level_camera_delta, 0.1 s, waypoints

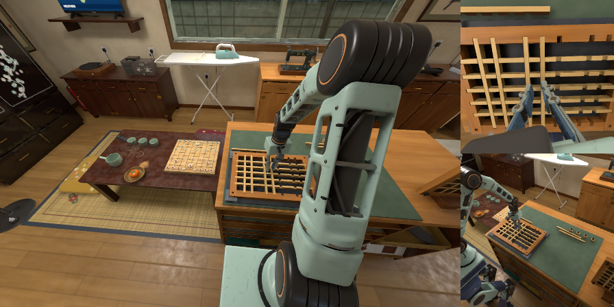R 203 616 470, 0 100 0, 99 0 16, 20. Base. Head 5 48. Camera 695, 0 74 67, 100 0 0

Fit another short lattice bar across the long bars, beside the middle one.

R484500538500462500500 B500500500 E504500
